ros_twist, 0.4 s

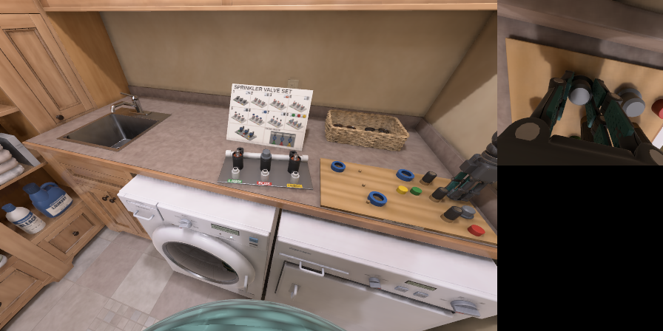R 663 -731 44, 0 0 -100, -96 28 0, 31. Base. Camera 135 7 559, 76 7 -65, 10 -100 0

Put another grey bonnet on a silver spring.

twist: {linear: {x: 0.001, y: 0.000, z: 0.037}, angular: {x: 0.00, y: 0.00, z: 0.00}}
gripper: {position: 0.001}
cmd_vel: {linear: {x: 0.000, y: 0.000}, angular: {z: 0.000}}
